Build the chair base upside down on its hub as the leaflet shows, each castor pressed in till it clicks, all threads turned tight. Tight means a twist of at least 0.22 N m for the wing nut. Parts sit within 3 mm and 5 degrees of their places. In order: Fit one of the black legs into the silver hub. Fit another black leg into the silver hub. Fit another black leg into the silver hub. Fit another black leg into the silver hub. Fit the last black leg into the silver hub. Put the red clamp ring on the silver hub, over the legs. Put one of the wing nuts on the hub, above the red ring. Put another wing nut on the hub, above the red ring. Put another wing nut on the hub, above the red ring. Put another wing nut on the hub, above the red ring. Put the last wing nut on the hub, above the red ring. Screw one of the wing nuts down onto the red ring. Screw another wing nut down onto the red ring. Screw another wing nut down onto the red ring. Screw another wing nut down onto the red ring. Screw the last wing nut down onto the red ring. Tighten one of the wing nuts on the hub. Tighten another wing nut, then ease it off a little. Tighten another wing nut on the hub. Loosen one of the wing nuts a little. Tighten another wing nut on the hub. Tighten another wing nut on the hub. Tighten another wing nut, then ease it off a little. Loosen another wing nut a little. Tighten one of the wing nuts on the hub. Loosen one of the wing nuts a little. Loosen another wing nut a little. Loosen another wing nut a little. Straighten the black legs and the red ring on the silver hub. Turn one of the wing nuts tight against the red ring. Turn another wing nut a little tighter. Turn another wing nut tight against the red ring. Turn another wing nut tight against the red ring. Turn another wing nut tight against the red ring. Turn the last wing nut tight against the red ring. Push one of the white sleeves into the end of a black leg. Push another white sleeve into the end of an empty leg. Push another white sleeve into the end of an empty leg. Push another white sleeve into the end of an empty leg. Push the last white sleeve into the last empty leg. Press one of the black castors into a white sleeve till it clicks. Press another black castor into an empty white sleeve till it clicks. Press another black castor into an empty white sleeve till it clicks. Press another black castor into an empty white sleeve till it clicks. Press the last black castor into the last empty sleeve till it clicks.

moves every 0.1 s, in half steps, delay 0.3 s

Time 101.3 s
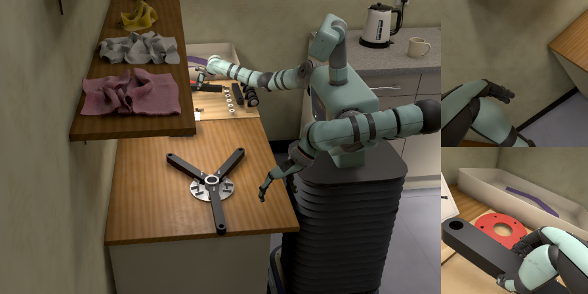C533 R473767805459591496490500599029t513519604i518560605m503560606e558734746 L542709506500600500596500528080t513510603i518411604m503410605e638655518

R503444498
R503434498
R502436499
R502448499
R503470498
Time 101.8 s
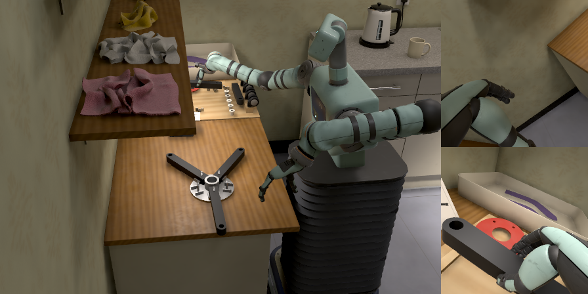C533 R473761805459591496490500600029t513519604i518560605m503560606e558732746 L542709506500600500596500528080t513510603i518411604m503410605e638655518

R503488498
hold
hold
B500501500
B500509500
R503492498 B500523500
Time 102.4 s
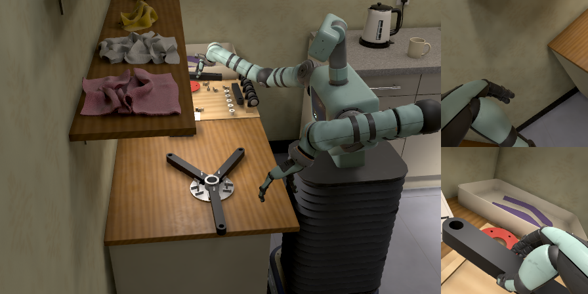C533 R473751805459591496490500599029t513519604i518560605m503560606e557729747 L542709506500600500596500528080t513510603i518411604m503410605e638655518

B500537500
B500547500
B500552501
B501551501
B501542500
